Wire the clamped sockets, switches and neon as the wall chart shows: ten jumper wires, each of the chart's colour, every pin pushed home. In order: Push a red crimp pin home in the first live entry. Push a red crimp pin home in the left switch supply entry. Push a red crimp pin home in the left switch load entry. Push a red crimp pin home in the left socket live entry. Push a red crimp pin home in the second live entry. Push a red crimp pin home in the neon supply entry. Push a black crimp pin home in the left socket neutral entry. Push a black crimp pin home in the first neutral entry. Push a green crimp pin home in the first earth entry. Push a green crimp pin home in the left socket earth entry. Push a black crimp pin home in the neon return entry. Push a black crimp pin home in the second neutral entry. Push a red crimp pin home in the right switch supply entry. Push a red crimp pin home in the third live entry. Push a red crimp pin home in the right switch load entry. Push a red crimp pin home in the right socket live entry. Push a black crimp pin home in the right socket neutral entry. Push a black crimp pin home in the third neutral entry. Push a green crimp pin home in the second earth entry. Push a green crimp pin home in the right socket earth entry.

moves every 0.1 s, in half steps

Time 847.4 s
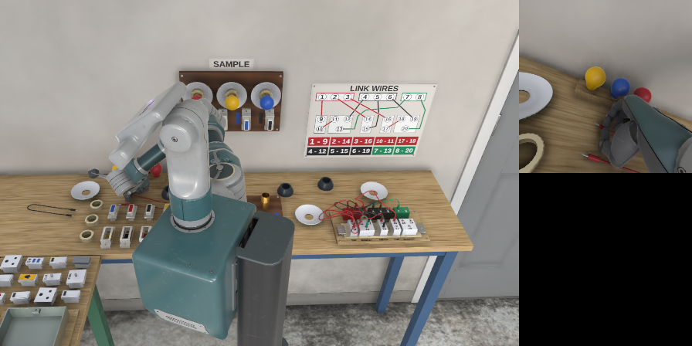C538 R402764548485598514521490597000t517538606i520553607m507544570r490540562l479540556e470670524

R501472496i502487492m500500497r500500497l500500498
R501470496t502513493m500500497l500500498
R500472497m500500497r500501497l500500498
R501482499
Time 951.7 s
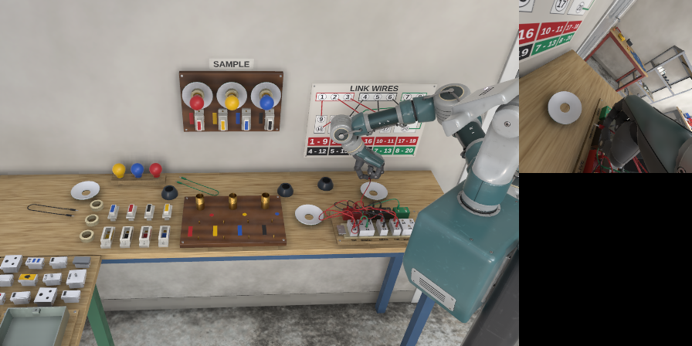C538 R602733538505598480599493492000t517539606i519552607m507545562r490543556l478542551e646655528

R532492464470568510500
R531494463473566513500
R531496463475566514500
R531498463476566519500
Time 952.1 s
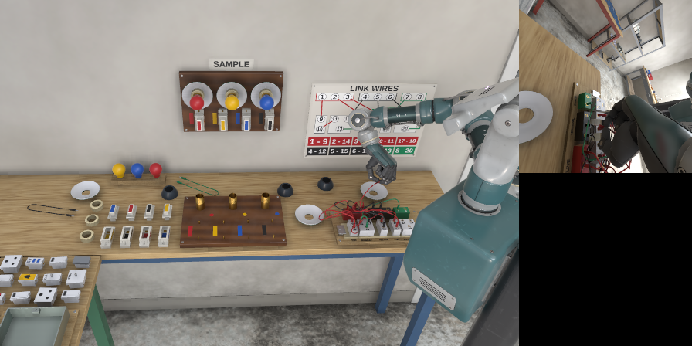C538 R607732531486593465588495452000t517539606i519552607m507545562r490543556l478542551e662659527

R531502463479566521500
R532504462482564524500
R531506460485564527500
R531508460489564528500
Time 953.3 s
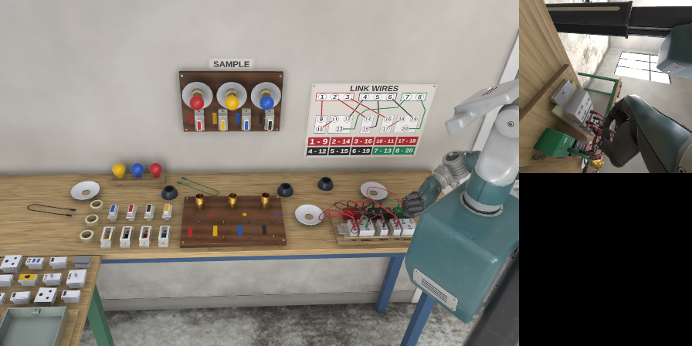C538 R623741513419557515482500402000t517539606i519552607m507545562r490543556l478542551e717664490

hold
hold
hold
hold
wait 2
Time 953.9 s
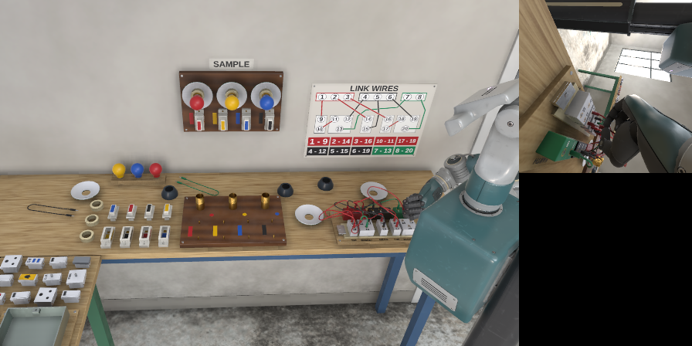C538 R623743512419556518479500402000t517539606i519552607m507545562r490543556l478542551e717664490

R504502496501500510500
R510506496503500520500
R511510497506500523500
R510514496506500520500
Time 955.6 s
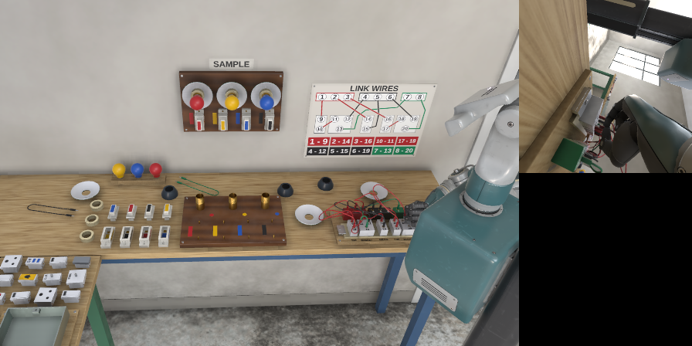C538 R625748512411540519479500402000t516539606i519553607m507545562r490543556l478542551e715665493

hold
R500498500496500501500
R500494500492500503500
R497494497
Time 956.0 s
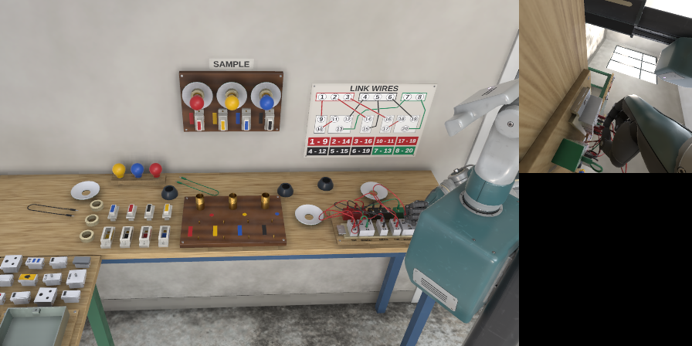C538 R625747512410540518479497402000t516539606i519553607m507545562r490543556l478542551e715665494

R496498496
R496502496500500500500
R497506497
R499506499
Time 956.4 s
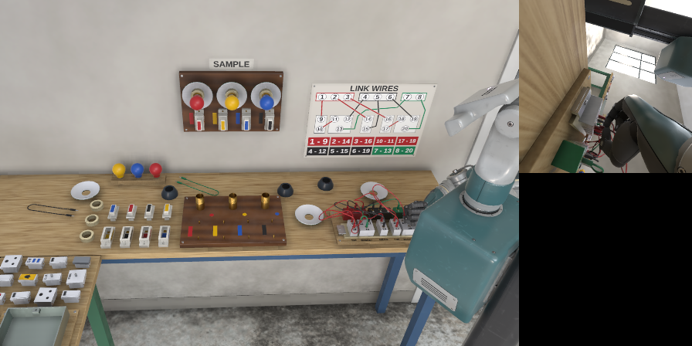C538 R625748512410540518479496402000t516539606i519553607m507545562r490543556l478542551e714665494

hold
hold
R501498499
R501494499
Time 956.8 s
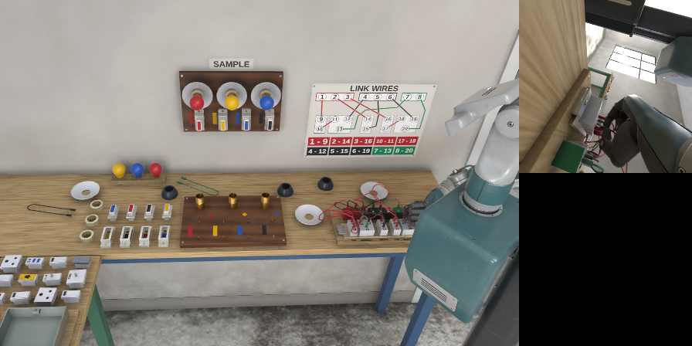C538 R625747512410540518479496402000t515539606i519553607m507545562r490543556l478542551e714665494

R504494499
R504498499
R503504497
R500506497
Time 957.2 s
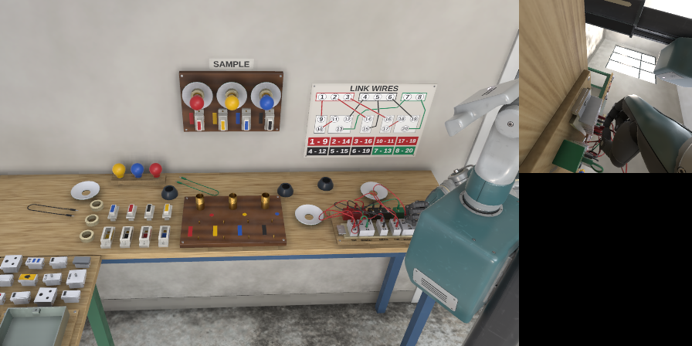C538 R626748512410540518479496402000t515539606i519553607m507545562r490543556l478542551e714665494

R500504497
hold
hold
hold
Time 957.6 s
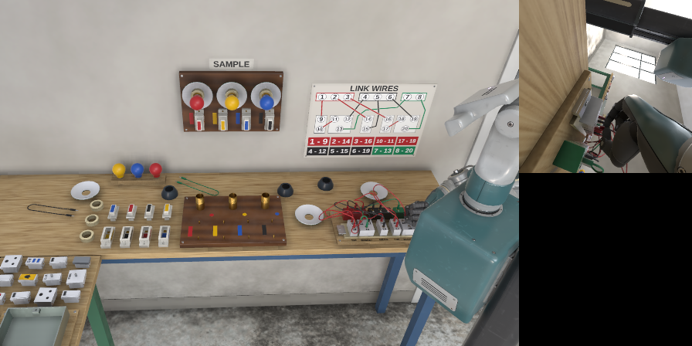C538 R626748512410540518479496402000t515540606i519553607m507545562r490543556l478542551e714665494

R500498500496500501500
R500496500493500501500
R497496497
R493498496497500500500
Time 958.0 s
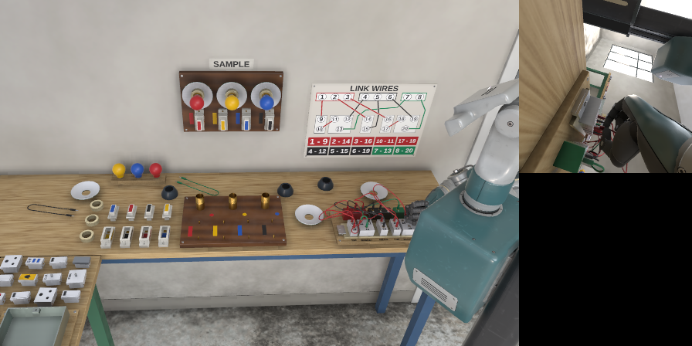C538 R626747512410540516479492403000t515539606i519552607m507545562r490543556l478542551e714665495

R493502496
R497506497
hold
hold
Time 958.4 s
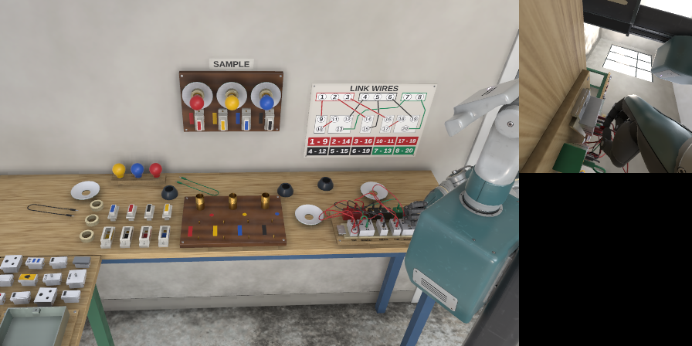C538 R625748511410540516479491403000t515540605i519553607m507545562r490543556l478542551e713666496

hold
R501498499
R501494499
R497494500
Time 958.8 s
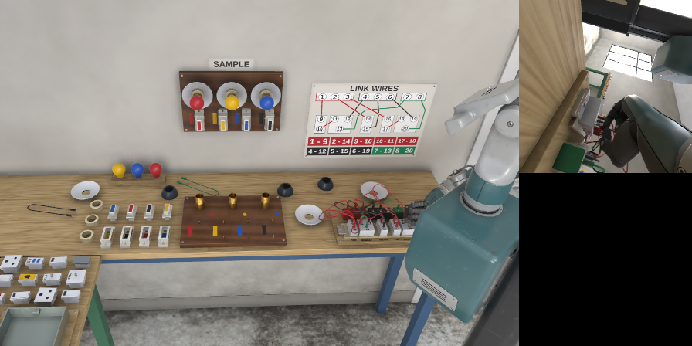C538 R625747512410540516479491403000t515540605i519552607m507545562r490543556l478542551e714666495

R494498497
R494502497
R497506497
hold
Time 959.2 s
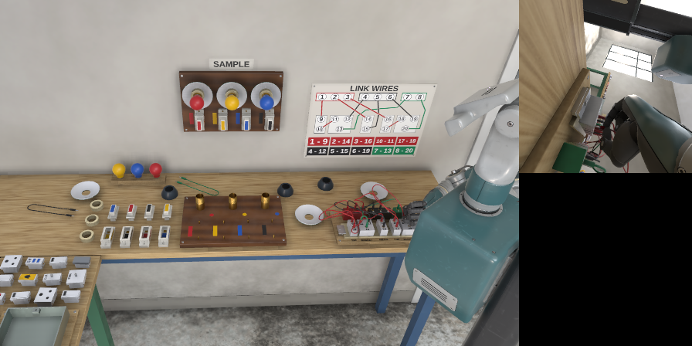C538 R624748512410540516479491403000t515540605i519553607m507545562r490543556l478542551e713666496

hold
hold
R501504499
R501506499
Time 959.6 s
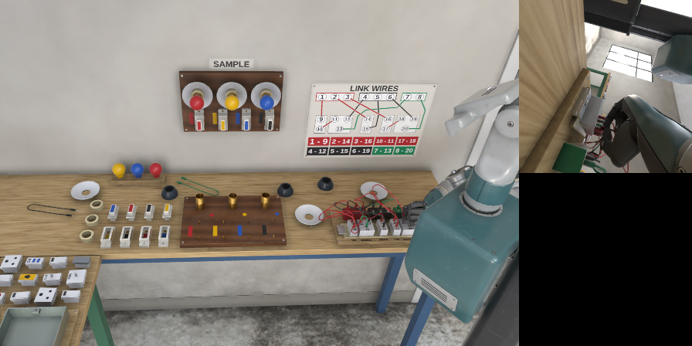C538 R624748511410540516479491403000t514540605i519553607m507545562r490543556l478542551e713666496

hold
R501506499
hold
hold
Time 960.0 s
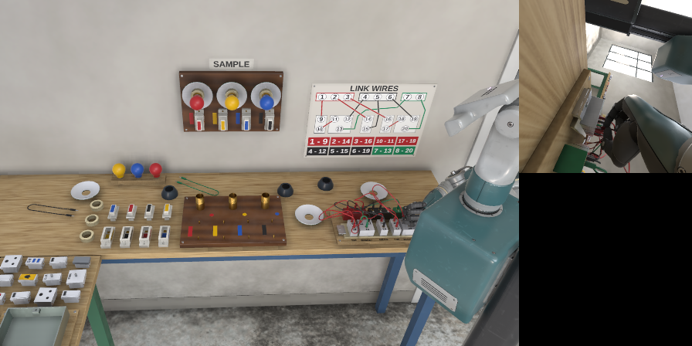C538 R624748511410540516479491403000t513540605i519552607m507545562r490543556l478542551e713666496

R501506501
R501508501
hold
R501508501
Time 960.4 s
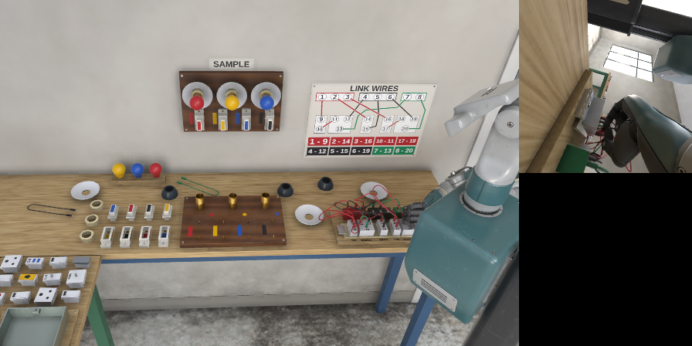C538 R624749511410540516479492403000t512541605i519552607m507545562r490543556l478542551e712666497

hold
hold
R499498496t511525481i506476479
hold
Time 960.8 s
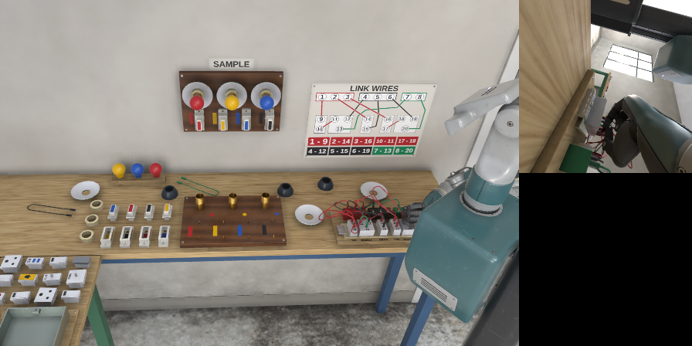C538 R624750512410540516479492403000t511541605i519551607m507545562r490543556l478542551e712666497

R499498496
R497498494
hold
hold
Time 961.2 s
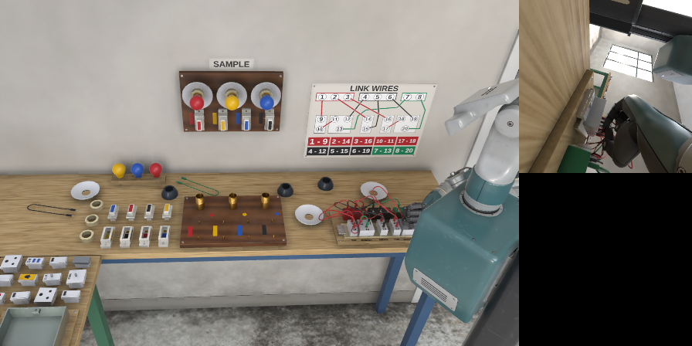C538 R624750511410540516479491403000t511541605i519551607m507545562r490543556l478542551e712666497

hold
Rt510522484i505478482m500500501
R500496497t510520487i505481485r500500501
R500486497501500499500t510518489i504483487m500500502l501499501
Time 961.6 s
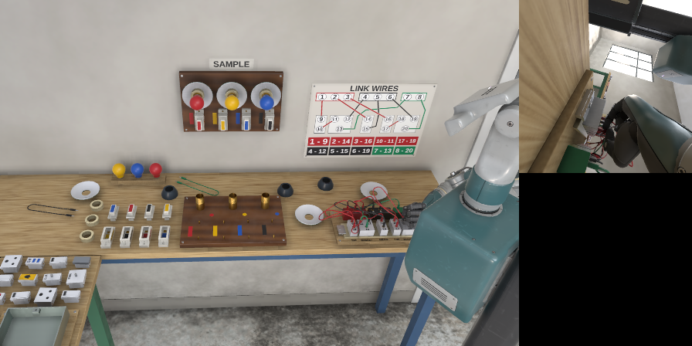C538 R624749511410540516479492403000t508541605i520549607m507545563r490543556l478542551e712666497

R499476499503500494500
R496468499504498484500t512519489i504484487r500499501
R492466500505498475500
R493474501505500475500t512520488i504483486m500500501l500500501
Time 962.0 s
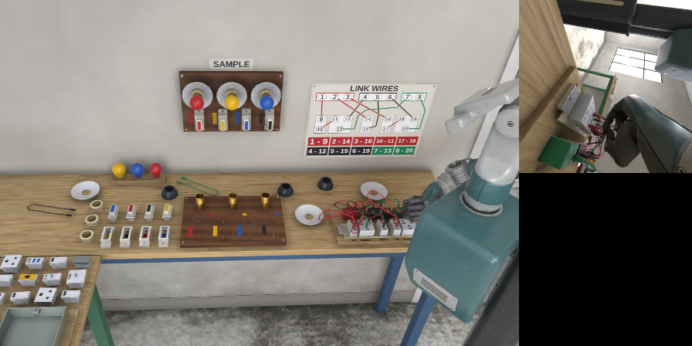C538 R623743512416551517479498402000t508541605i520548607m507545564r490542557l479541552e716664492

R496486501504500482500
R497496500501500490500t511506499i501498498m500500502r500500501
Rt514518489i503489490
Rt511512493i502493494m500499500
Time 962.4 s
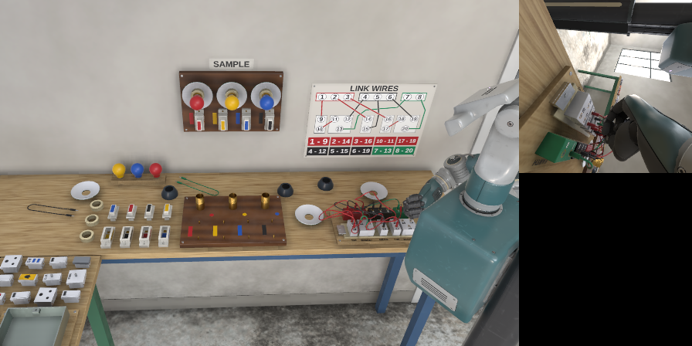C538 R623743512419556517479500402000t511552600i521537600m507545566r490542558l478541553e717663490

Rt510513491i503491492m500500499
Ri502493494r500501499
Rt510513491m500500499l501500499
Rt506490506i497515509m500500501r500500501l501500500
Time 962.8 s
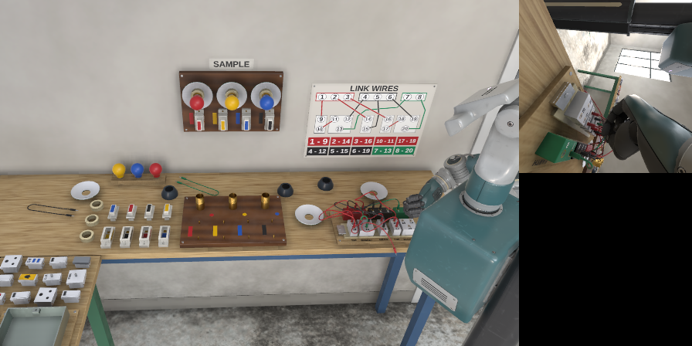C538 R623743512419556517479500402000t511553601i522536599m507544565r490543558l479541552e717663490

Rm500499504r500498504l501499503
Rm500499506r500498505l500498505
Ri498509505m500499506r500499505l500499505
Rt506493503i499510505r500500504l500499503
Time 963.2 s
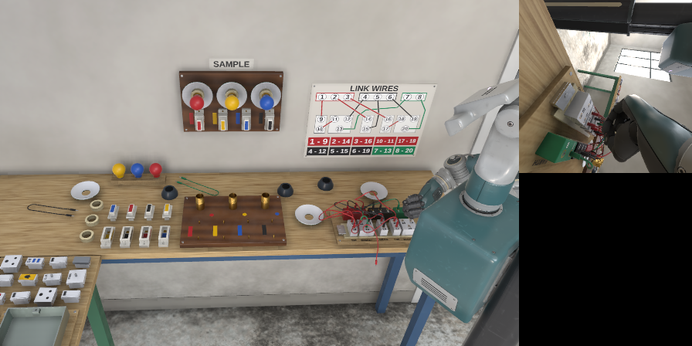C538 R623743512419556517479500402000t511549603i521542603m507543571r490541564l478539558e717663490

Rt505493503m499500503l500500502
Ri500510505
Rt504492504i500510506
Rt504492503i501511506r500499501
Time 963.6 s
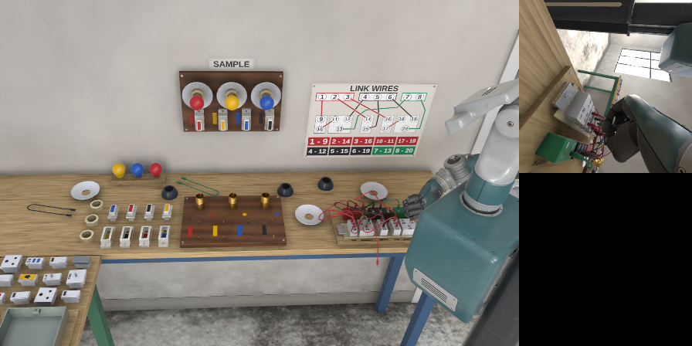C538 R623743512419556517479500402000t512549603i521543603m506543573r490541565l478539559e717664490

Rt503492503
Rt503491503i502511506l501500501
Rt502491503
Rt502491503i503511505m500501502
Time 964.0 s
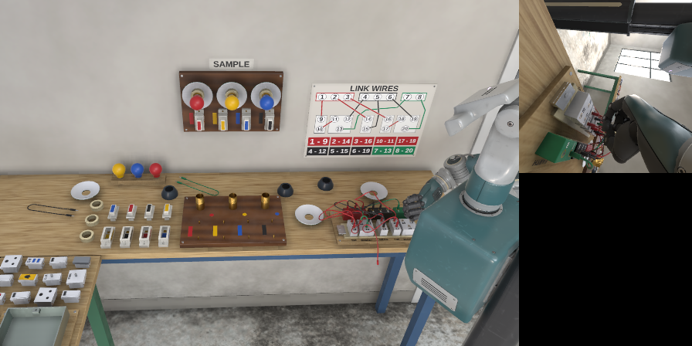C538 R623743512419556517479500402000t512548602i521545604m506543573r490540566l479539560e717664490

Rt501491503
hold
Rt502504497i501495497m500500498r500501498l500500498
R500494489499500501500t503507497i500493496r500500498
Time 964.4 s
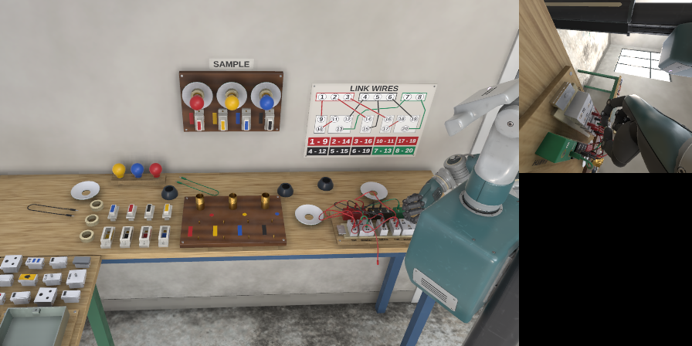C538 R623743512419556517479500402000t514543603i525551606m506544573r490540565l479539559e717663490

R501486470497500503500t503500500i498499499m500500499r500500499l500500499
R495482448494504506500t501488504i496511502m500500501r500500501l500500501
R487484425489514509500t501485503i496514502
R473498417485526510500
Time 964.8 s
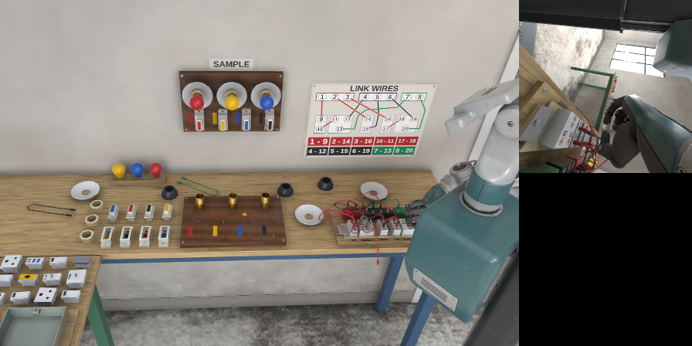C538 R621740500418553520472493404006t515532606i521562608m506544574r490540566l479539559e720662485

R457518424482538507500t501495500
R454532441483542506500t501499500i499501500
R463534463486534503500t501501500
R472530478490524501500i499499500e482518530
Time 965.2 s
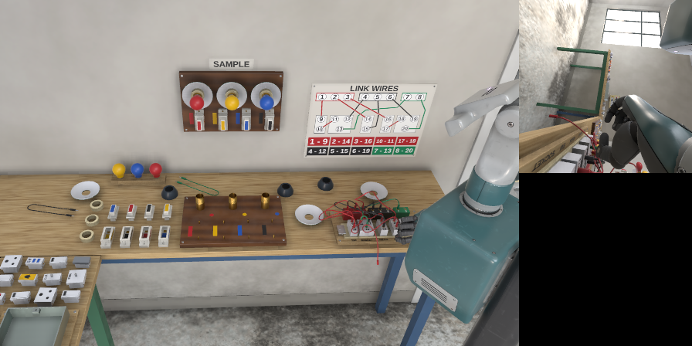C538 R613746490423554535449481416009t516530606i520564608m506544574r490540566l479539559e720664486

R474526483492520503500i499499500e473514538
R476526485493520501500t501501500i498499500e465512550
R476526485496522501500e455512560
R479530482499524501500e445518564
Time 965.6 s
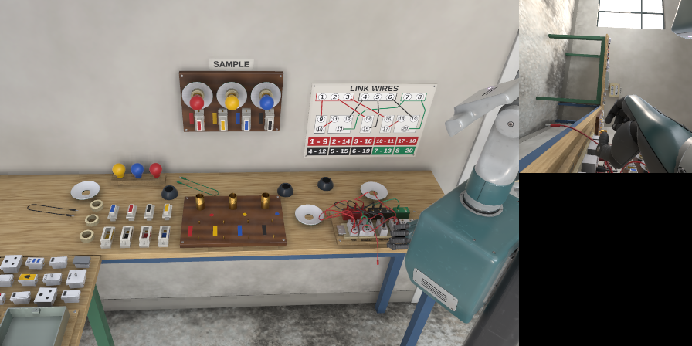C538 R609750488428554542439477425008t517531606i518563608m506544574r490540566l479539559e712667496

R479532485501526501500e441528563
R480532486501528501500e441544551
R479536485506532500500e435562546
R479546479516542496500m500500501
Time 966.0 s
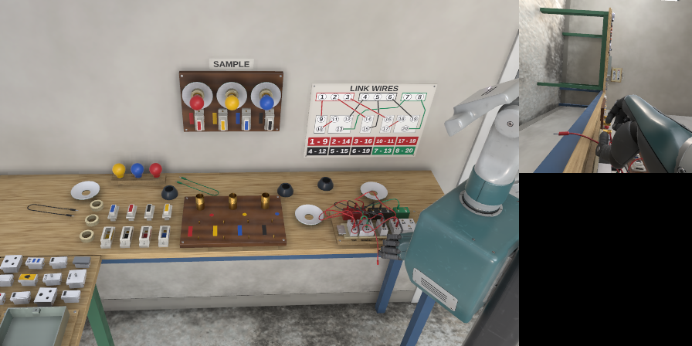C538 R605759485439553560422478441008t517531606i518563608m506544574r490540566l479539559e699676508

R483554475524548490500
R491552475532546484500e431630493
R501542479535538481500e462616465
R508532483532530479500e477590461
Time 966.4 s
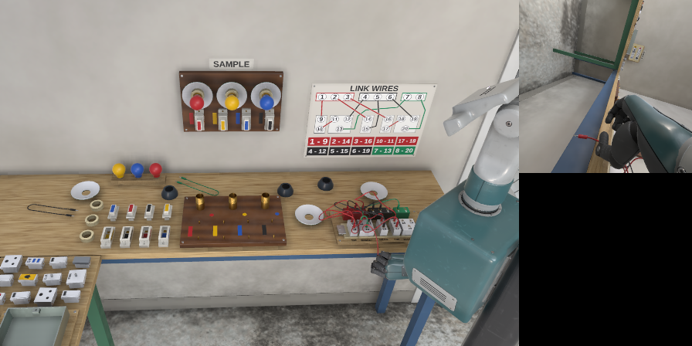C538 R605768481467541585406498465008t517531606i518564608m506543574r490540566l479539559e684702509

R508524489527522481500
R504516493518514487500
R503508494511508491500
hold
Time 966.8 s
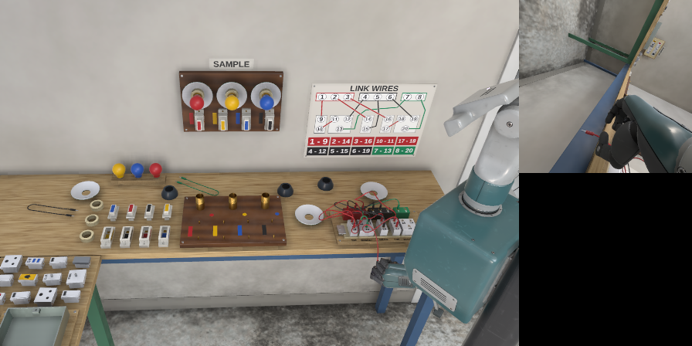C538 R606771480479533592404510474008t517531606i518564608m506543574r490540566l479539559e680712504

hold
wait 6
R499500499
R499502501
hold
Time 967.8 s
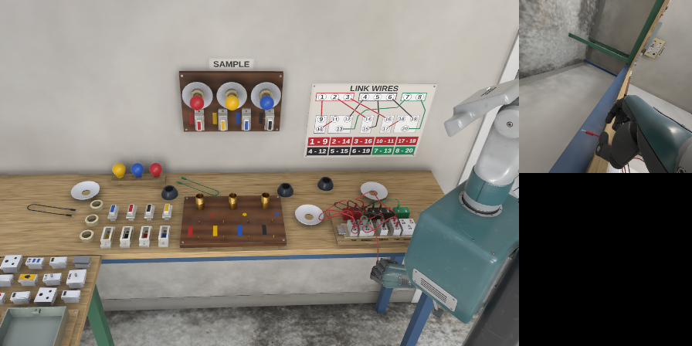C538 R606771480479533592404510474008t517531606i518564608m506543574r490540566l479539559e680712504

hold
hold
R499506507508506497500
R496514518516512493500
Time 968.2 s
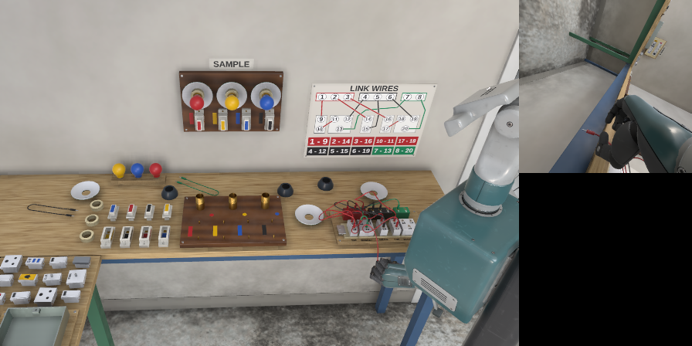C538 R606771481479533592404510475008t517531606i518564608m506543574r490540566l479539559e679713503

R492520528520516491500
R492520534520516491500
R495516531514512491500
R497510525508508494500
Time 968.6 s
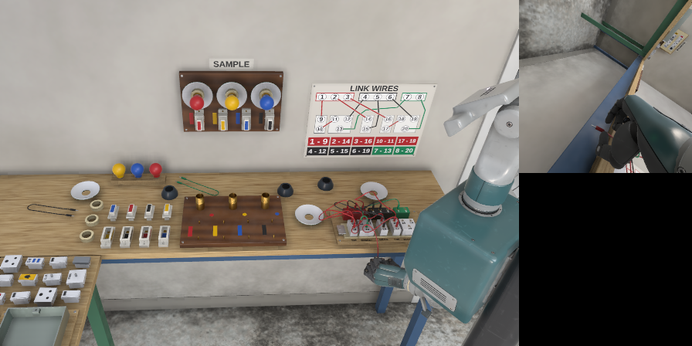C538 R605775488492520598403519488008t517531606i518564608m506543574r490540566l479539559e675718501

R497506517
R497504511
hold
hold
